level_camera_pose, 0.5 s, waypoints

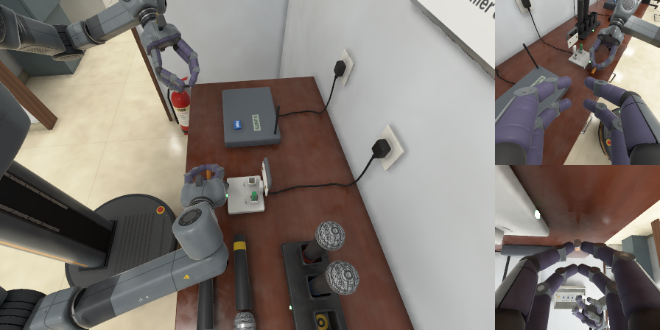R -129 596 351, -10 57 82, -99 5 -15, 9, tips 22 -13 176, 22 14 176, -22 8 175, -22 -8 175. L -190 436 581, 48 62 -63, -80 0 -60, 21, tips 22 20 176, 22 -20 176, -22 -20 176, -22 20 176. Camera 1517, -1 84 54, 100 1 0
R468649338490557582401505485009t500500500i500500500m500500500r500500500 L452609395548562437420500440021t500500500i500500500m500500500r500500500

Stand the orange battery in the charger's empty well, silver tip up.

R470643337489572569411523462000t500505498i500492497m500495498r500505498
